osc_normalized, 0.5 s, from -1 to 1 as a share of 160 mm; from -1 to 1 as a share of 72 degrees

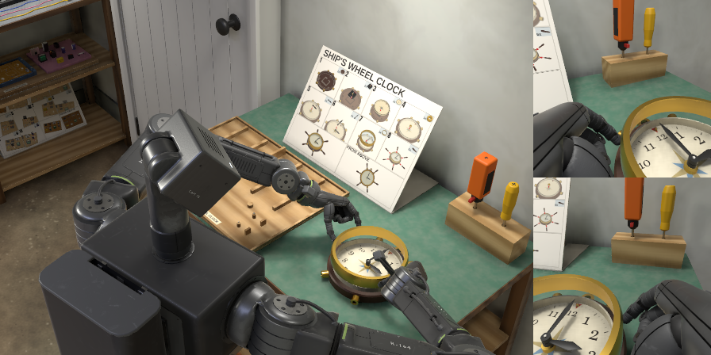R 527 -187 868, 22 60 -77, 94 -35 0, 42, tips 10 1 104, 12 75 106, 5 37 61, -8 34 54, -18 33 49. L 585 -21 868, -22 -60 -77, -94 34 0, 41, tips 11 -3 105, 12 -77 105, 5 -37 61, -8 -34 54, -18 -33 49. Base. Camera -530 -652 2054, 61 48 -63, 61 -79 -1

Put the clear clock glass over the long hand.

[0.016, 0.013, -0.059, 0.001, 0.002, -0.004, -0.02, 0.000, 0.000, 0.000, 0.000, 0.000, 0.000, 0.000, 0.000, 0.000, 0.000, 0.000, 0.000, 0.000, 0.000, 0.000, 0.011, 0.013, -0.061, -0.005, 0.011, -0.004, -0.01, 0.000, 0.000, 0.000, 0.000, 0.000, 0.000, 0.000, 0.000, 0.000, 0.000, 0.000, 0.000, 0.000, 0.000, 0.000, 0.000, 0.000, 0.000]
